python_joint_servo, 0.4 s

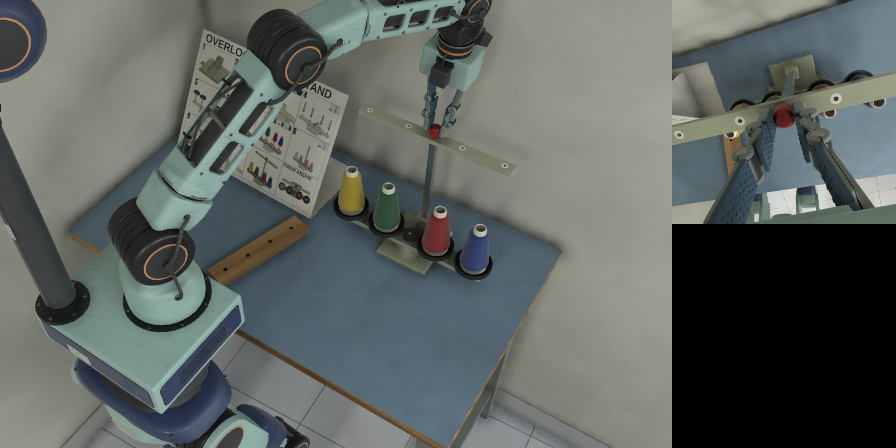R joints 22 42 2 62 3 78 -22, 600 -200 1089, 0 8 -100, 1 -100 -8, 23. Torso joints 396. Base. Camera -438 -670 2083, 54 37 -75, 56 -83 -1
arm.servo_j([0.388, 0.725, 0.032, 1.086, 0.051, 1.363, -0.385])
arm.gripper.move(0.023)
torso.move(0.396)
base.move(0.000, 0.000, 0.000)

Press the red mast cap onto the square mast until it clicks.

arm.servo_j([0.388, 0.744, 0.032, 1.106, 0.051, 1.325, -0.386])
arm.gripper.move(0.012)
